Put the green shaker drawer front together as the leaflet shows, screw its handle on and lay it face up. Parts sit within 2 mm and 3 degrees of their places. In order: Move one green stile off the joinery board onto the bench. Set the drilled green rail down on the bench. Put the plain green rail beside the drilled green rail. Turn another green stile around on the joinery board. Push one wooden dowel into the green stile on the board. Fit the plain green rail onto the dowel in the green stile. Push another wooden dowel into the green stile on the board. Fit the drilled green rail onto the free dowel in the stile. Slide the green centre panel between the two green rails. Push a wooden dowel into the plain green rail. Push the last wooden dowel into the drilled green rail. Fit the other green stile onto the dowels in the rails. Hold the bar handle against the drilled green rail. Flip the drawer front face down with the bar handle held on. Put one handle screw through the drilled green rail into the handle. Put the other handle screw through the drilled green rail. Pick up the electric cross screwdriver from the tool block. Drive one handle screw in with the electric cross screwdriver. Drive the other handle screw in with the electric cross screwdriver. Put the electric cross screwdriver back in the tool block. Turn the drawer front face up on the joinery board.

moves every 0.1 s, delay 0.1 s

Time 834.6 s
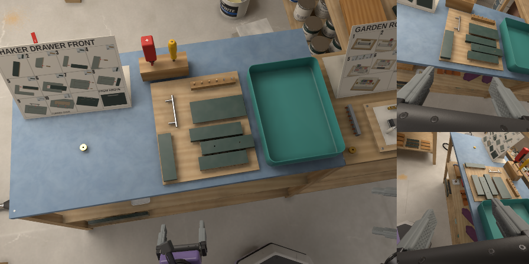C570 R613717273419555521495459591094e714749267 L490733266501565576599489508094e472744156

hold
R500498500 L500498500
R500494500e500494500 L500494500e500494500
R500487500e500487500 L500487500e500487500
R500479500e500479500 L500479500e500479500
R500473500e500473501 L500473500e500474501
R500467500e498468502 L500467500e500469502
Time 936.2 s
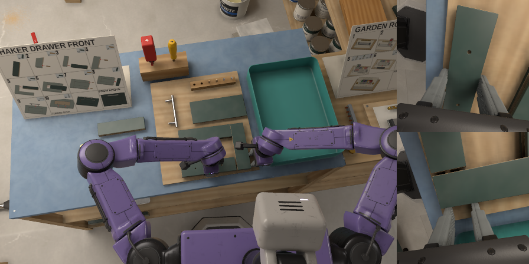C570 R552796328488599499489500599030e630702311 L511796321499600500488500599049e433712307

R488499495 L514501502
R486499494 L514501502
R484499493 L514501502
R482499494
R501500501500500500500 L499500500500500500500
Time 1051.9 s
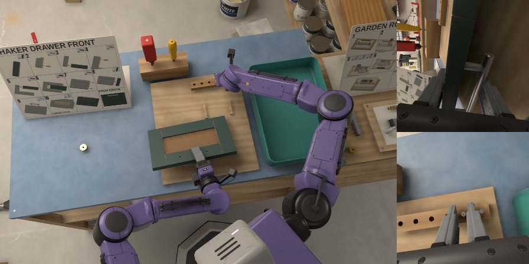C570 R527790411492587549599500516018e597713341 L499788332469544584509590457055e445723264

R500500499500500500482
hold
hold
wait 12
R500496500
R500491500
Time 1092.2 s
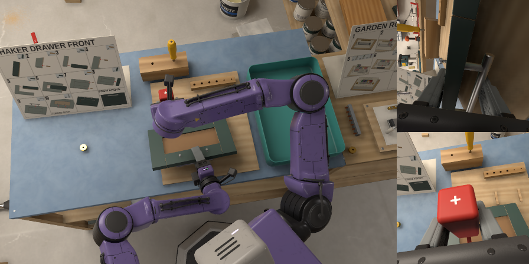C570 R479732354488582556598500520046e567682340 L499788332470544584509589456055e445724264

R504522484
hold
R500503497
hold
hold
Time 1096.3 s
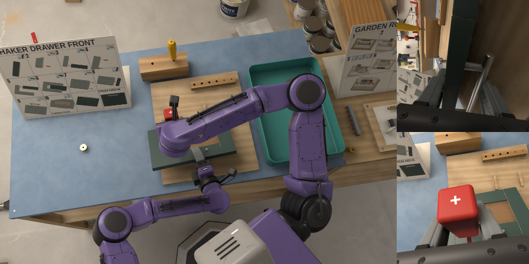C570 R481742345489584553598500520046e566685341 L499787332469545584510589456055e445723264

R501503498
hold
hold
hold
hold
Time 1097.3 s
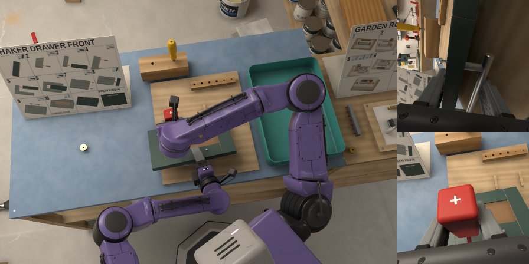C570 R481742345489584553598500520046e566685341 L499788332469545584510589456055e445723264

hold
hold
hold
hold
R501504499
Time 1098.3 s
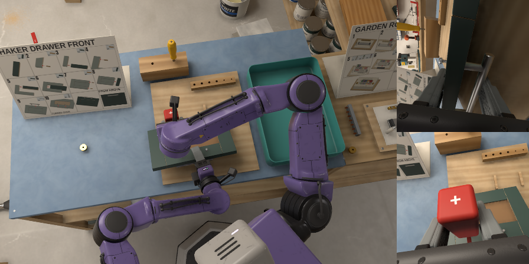C570 R481743345489584553598500520046e566685341 L499788332469545584510589456055e445723264

hold
R502505499
hold
hold
R501504498
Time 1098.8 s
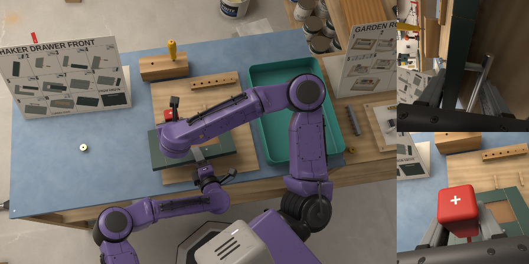C570 R481743345489584553598500520046e566685341 L499788332469545584510589456055e445724264

hold
hold
hold
hold
hold
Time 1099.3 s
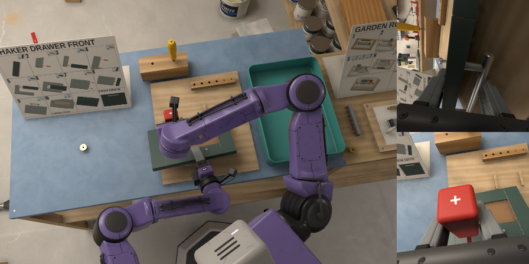C570 R481743344489584553598500520046e566685341 L499788332469545584510589456055e445724264

hold
hold
hold
R502504499
hold
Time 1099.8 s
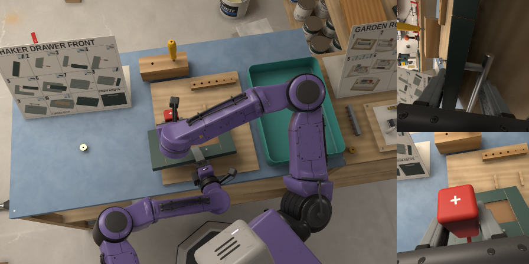C570 R481743344489584553598500520046e566685341 L499788332469545584510589456055e445723264

R502505498
hold
hold
hold
hold
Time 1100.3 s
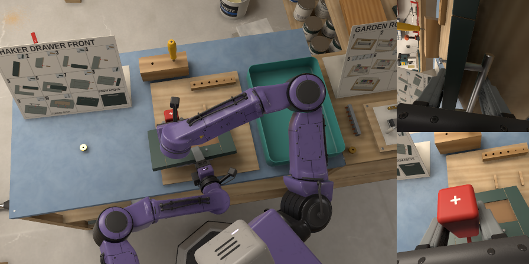C570 R481743344489584553598500520046e566685341 L499788332469545584510589456055e445724264

hold
hold
hold
hold
hold
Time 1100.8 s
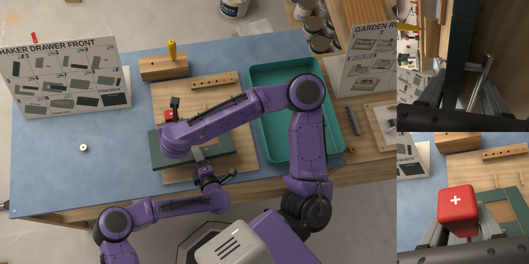C570 R481743344489584553598500520046e566685341 L499788332469545584510589456055e445724264

hold
hold
R501504499
hold
hold
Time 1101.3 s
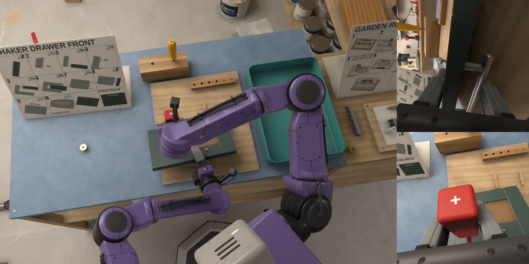C570 R481743344489584553598500520046e566685341 L499788332469545584510589456055e445723264

hold
R501504498
hold
hold
hold
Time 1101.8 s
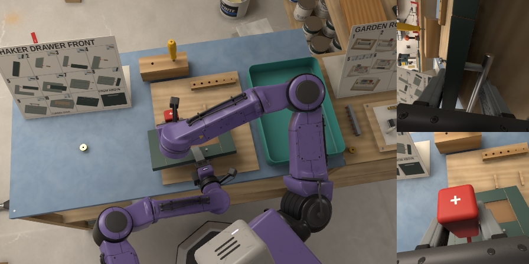C570 R481743344489584553598500520046e566685341 L499788332469545584510589456055e445723264

hold
R502504499
hold
hold
R502504498500501499500
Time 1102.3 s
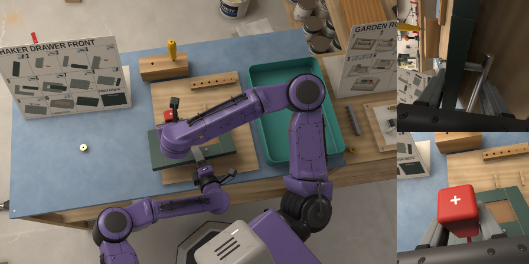C570 R481743344488584553598501521046e566685341 L499788332470545584510589456055e444724263

hold
hold
hold
hold
hold
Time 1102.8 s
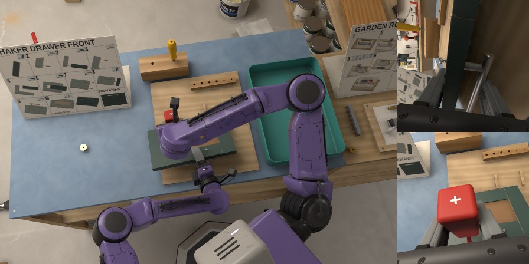C570 R481744344488584553598501521046e566685341 L499788332470545584511589456055e444724263

hold
hold
hold
hold
hold
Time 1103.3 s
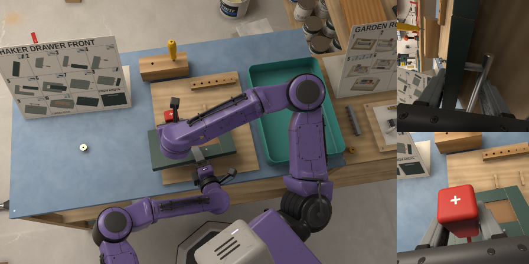C570 R481744344488584553598501521046e566685341 L499788332470545584511589456055e444724263

R502504498
hold
hold
hold
hold
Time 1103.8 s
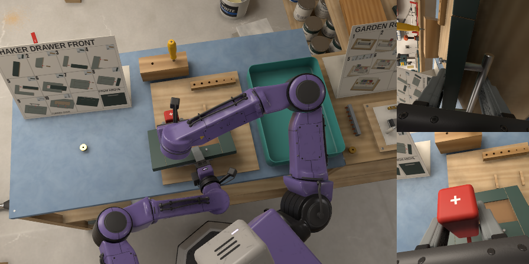C570 R481744344488584553598501521046e566685341 L499788332470545584511589456055e444724263

R501497501 L500497500
R500490504 L500498500
R500483506 L500499499
R500478507
R507477509
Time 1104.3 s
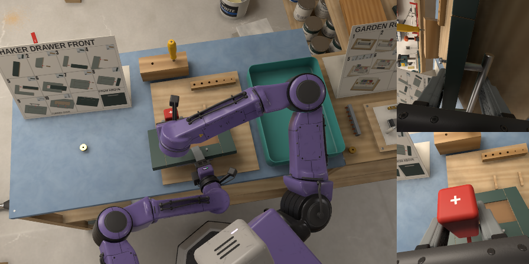C570 R481741346490584553598500520046e567684341 L498788332469545584509589456055e445723264

R517479511500500501500
R533486513499501501500
R546493513
R554499513499501501500
R553503511
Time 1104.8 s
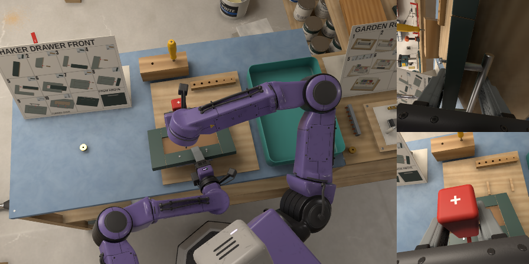C570 R489735350489585552598501520046e577684340 L498788332470545584509589456055e445723264

R540510504499501500500
R525516498
R511514495
hold
hold
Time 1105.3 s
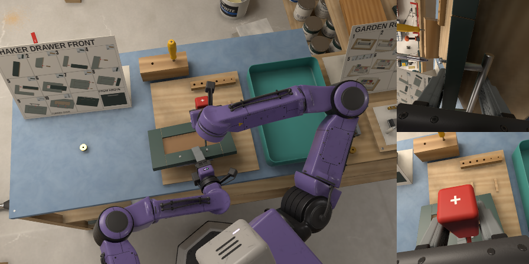C570 R505739352489585551598501519046e593690338 L499788332469545584509589456055e445723264

R500499498
hold
hold
R500499499
hold
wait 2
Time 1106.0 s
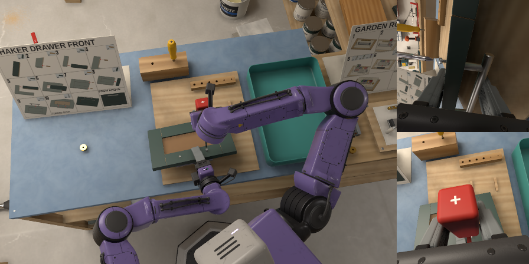C570 R505740352489585551598501519046e593690338 L499788332470545584509589456055e445723264

hold
hold
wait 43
R500500498500499500500
R500502497
R501503496
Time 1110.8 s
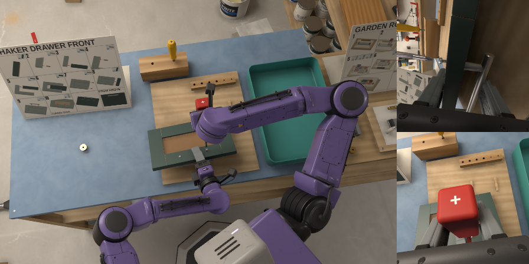C570 R505740352489585551598501519046e594690338 L499788332469545584509589456055e445723264

R501503496
R501503497
R500503497
R500503497 L500498500
R500503497 L500497500
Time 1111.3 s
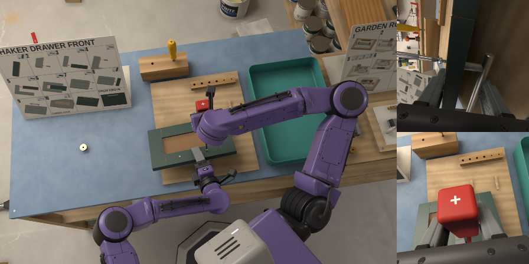C570 R505742351488585551598501520046e594691339 L499788332469544584509589456055e445723264

R501504497499500500500 L500495501
R501505497
L500494501
hold
hold
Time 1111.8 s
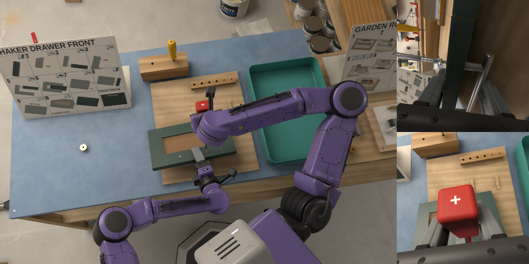C570 R505742351488585551598502520046e594691339 L499788332470545584509589456055e445723264

hold
hold
hold
hold
hold
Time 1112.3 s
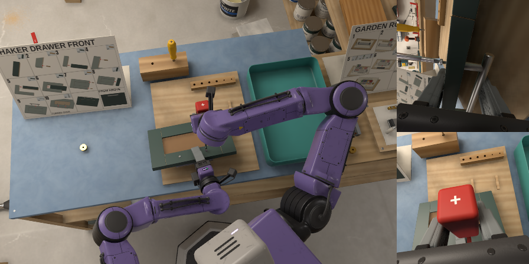C570 R505742351488585551598502520046e594691339 L498788332470545584509589456055e445723264

hold
hold
hold
hold
hold
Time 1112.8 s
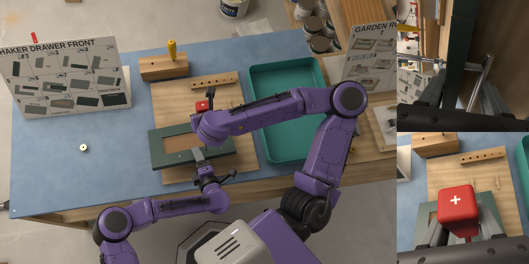C570 R505742350488585551598502520046e594691339 L498788332470545584509589456055e445723264

hold
R501504498
hold
hold
hold
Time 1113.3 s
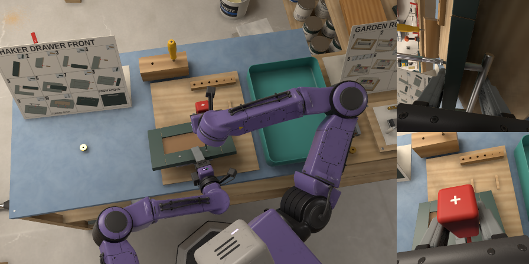C570 R505743350488585551598502520046e594691339 L498788332470545584509589456055e445723264

hold
hold
R501504498
hold
hold
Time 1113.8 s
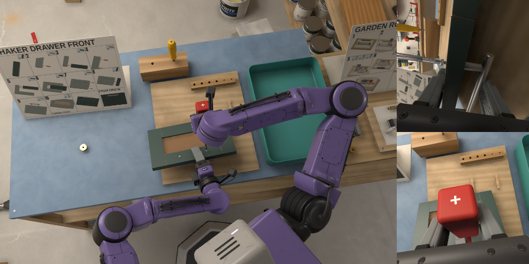C570 R505743350488585551598502520046e594691339 L498788332470545584509589456055e445723264

hold
hold
hold
hold
hold
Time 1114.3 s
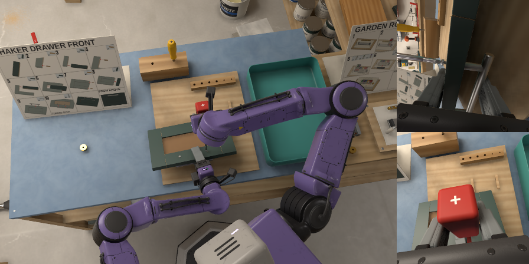C570 R505743350488585551598502520046e594691339 L498788332470545584509589456055e445723264

R501504498
hold
hold
hold
hold
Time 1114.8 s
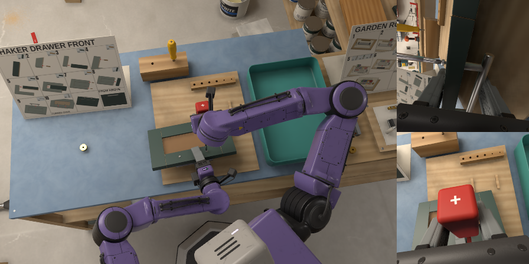C570 R505743350488585551598502520046e594691339 L498788332470545584509589456055e445723264

hold
hold
hold
hold
R501504497
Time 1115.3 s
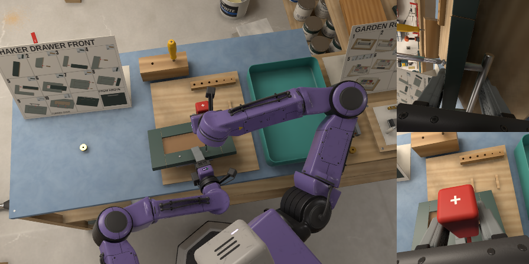C570 R505743350488585551598502520046e594691339 L498788332470545584509589456055e445723264

hold
hold
hold
hold
hold
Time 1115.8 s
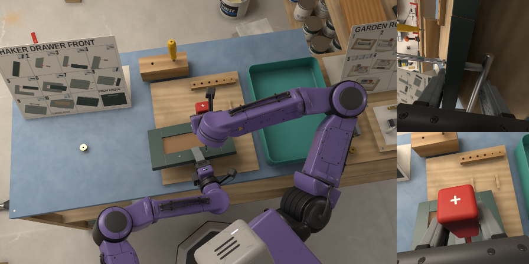C570 R505743350488585551598502520046e594691339 L498788332470545584509589456055e445723264

hold
hold
hold
hold
hold
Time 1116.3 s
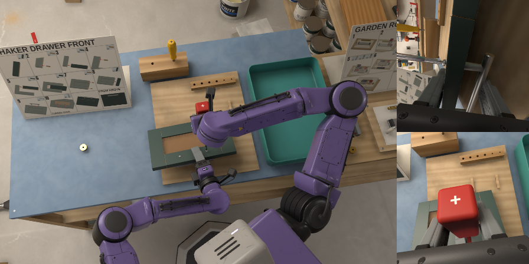C570 R505743350488585551598502520046e594691339 L498788332470545584509589456055e445723264

hold
hold
hold
R502504498
hold
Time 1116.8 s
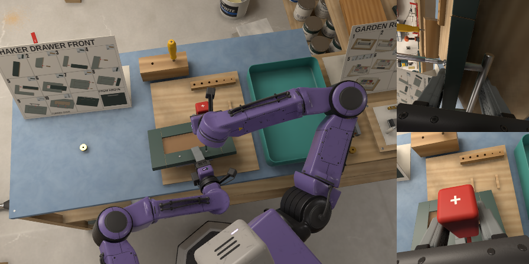C570 R505743350488585551598502520046e594691339 L498788332470545584509589455055e445723264

hold
R501503498
hold
hold
hold
